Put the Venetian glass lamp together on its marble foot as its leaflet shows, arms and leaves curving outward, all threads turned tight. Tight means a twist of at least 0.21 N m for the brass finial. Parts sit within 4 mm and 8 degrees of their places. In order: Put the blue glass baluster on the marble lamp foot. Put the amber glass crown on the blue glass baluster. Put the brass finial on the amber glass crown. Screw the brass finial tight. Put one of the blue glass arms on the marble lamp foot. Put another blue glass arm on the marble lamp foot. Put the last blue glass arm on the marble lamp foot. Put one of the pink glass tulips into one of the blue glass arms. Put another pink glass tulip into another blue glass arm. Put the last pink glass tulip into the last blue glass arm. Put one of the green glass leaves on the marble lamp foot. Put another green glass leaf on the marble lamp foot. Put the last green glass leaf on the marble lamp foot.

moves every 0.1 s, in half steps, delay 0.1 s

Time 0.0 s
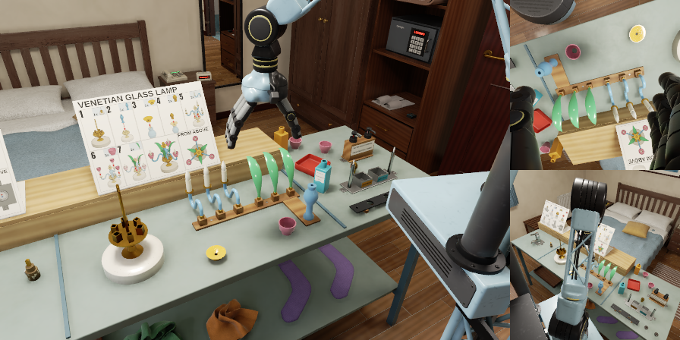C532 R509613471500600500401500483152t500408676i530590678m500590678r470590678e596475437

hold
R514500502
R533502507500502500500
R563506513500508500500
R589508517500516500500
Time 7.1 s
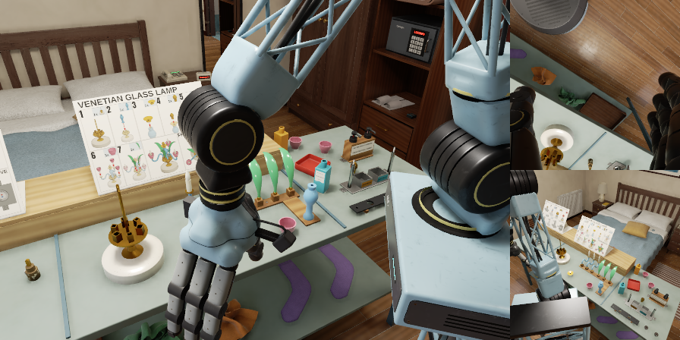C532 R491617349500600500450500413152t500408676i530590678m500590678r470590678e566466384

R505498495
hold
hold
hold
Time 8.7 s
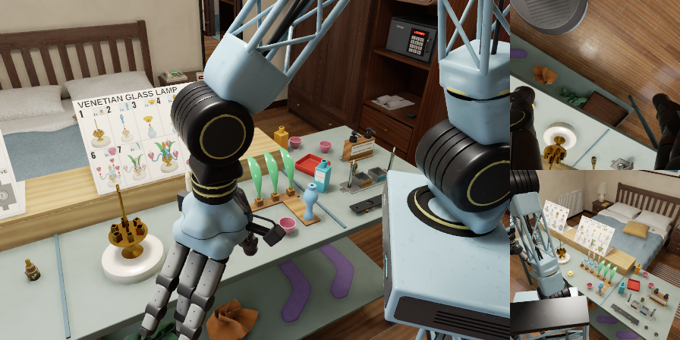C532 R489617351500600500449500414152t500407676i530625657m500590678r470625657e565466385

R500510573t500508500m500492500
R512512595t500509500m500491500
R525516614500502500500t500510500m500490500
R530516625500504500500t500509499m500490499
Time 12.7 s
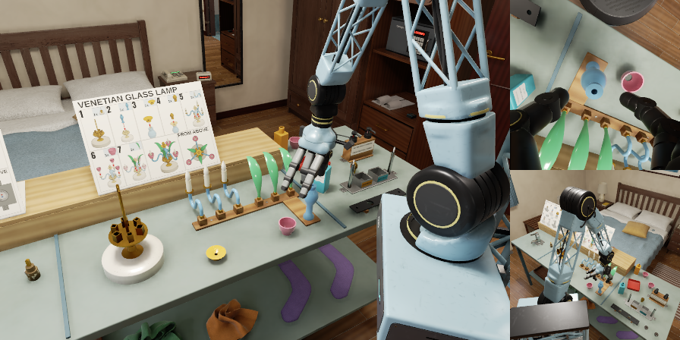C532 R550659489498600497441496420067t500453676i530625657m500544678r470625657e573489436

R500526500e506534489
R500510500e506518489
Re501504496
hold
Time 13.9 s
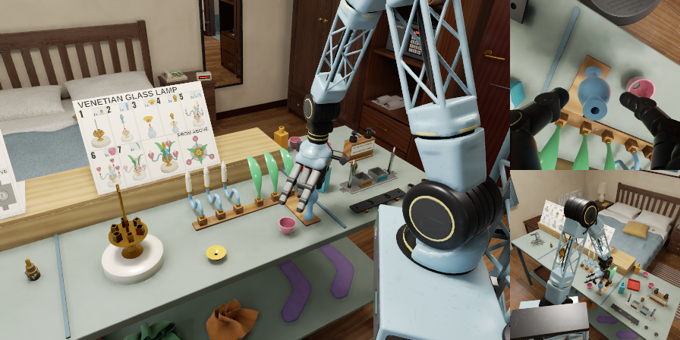C532 R549672489499600497440497420067t500453676i530625657m500544678r470624657e569500441

R500518500
hold
hold
hold
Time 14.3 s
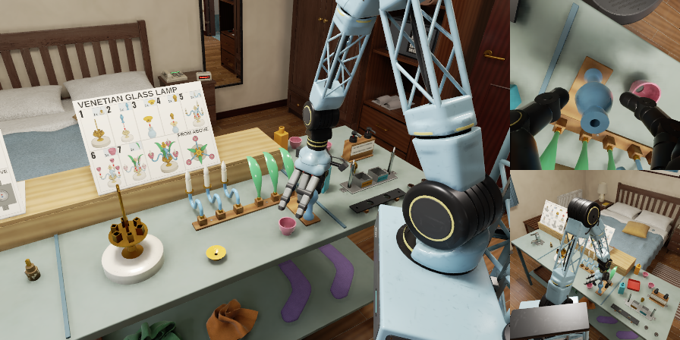C532 R549676489499600498440497420067t500453676i530625657m500544678r470624657e567502444

R500498502t500502500m500499500
R500496500500498500500t500505500m500495500
Rt500509500m500492500
Rt500511500m500489500
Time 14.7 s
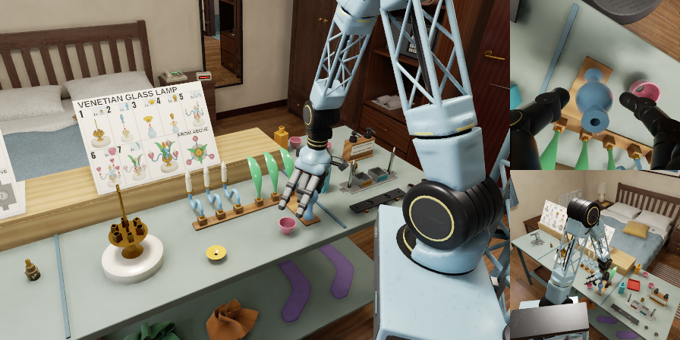C532 R549675489499600498440497420066t500454676i530625657m500543678r470624657e568501444

Rt500512500m500489500
Rt500512500m500488500
Rt500501500m500498500
Rt500507497i500496504m500488496r500496503
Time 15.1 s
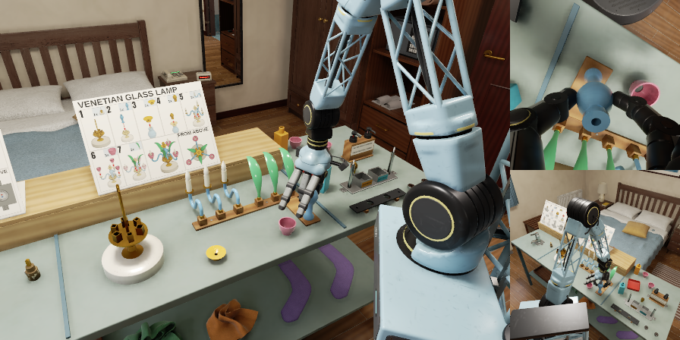C532 R549675489499600498441497420042t500466676i530625657m500531678r470624657e568501444

Rt500515495i500493506m500476491r500493506
Rt500520493i500493506m500470488r500492506
R500494500i500492506r500492506
R500478500t500521494i500492506m500469489r500492506
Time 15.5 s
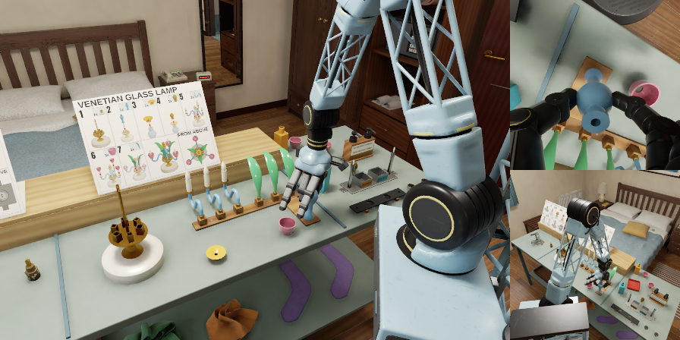C532 R549675489499600498441497420039t500467675i530620661m500529677r470620661e567501444

R500458500i500492506r500492505
R500444500i500492505r500492505
R497440496t500520494i500492505r500492505
R479442493i500493504r500492505
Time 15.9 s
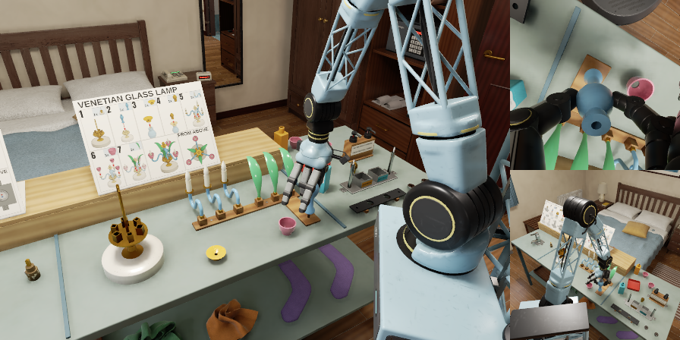C532 R549668489498600498441497420036t500469675i530610669m500528677r470608669e571498437

R458444486i500493504r500492505
R428440476i500494503r500492504
R406438465
R391436461498498500500i500496502
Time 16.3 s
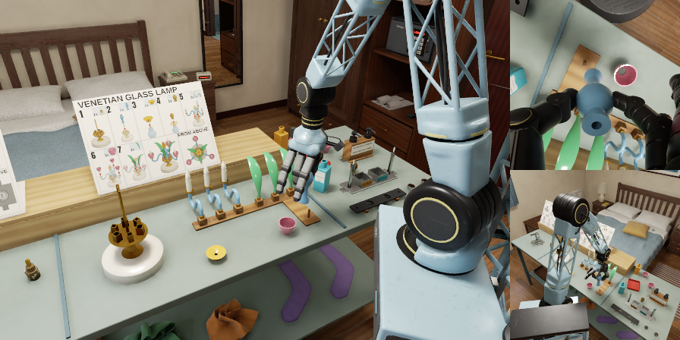C532 R543658487499600498441498420036t500469675i530602673m500528677r470600674e574493426

R385440460
R383442460498498500500i500496501r500498501
R383442456500498500500
R383442456
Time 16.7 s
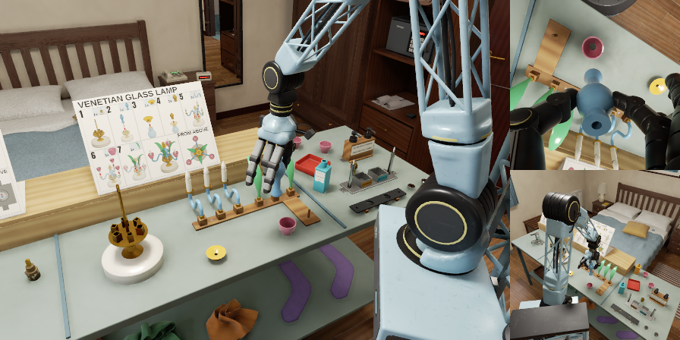C532 R517643477499600497442497419036t500469675i530596676m500528677r470596676e572492418

R381444459500498502500
R381446461498498502500
R381446459498498502500
R383446456
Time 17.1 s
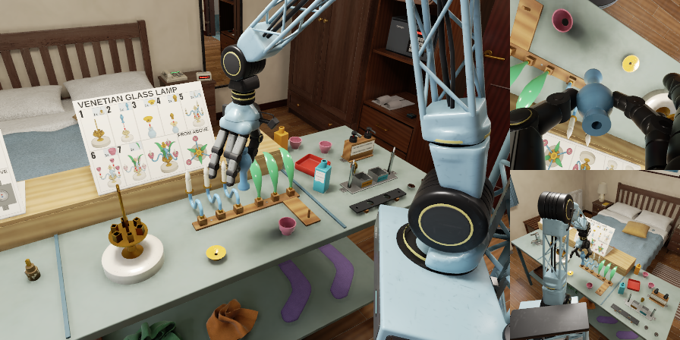C532 R492631468499600498443498418036t500469675i530595676m500528677r470594677e567492414

R383448456500496500500
R381448459
R381448457
R381448457498498502500
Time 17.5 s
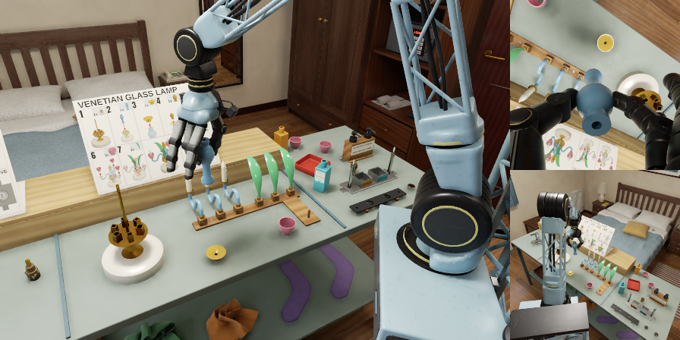C532 R467620459500600498444498417036t500469675i530595676m500528677r470594677e558495414

R381450457
R381452459500498502500
R381456459500498502500e428536494
R391462461
